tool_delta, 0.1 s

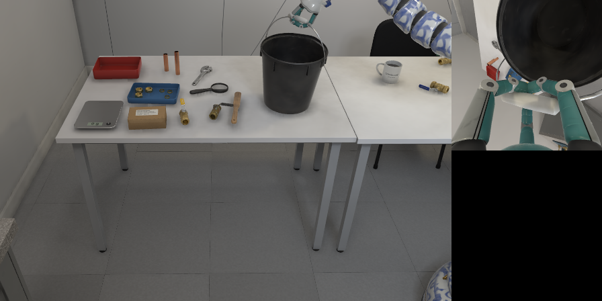R 280 608 1708, -46 85 25, -4 26 -96, 0, tips 0 -4 132, 4 5 132, -6 4 132. Camera 1709, 0 58 81, 100 -1 0

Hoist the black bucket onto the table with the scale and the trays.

R505503510500500500521t500519484i476484473m523486474
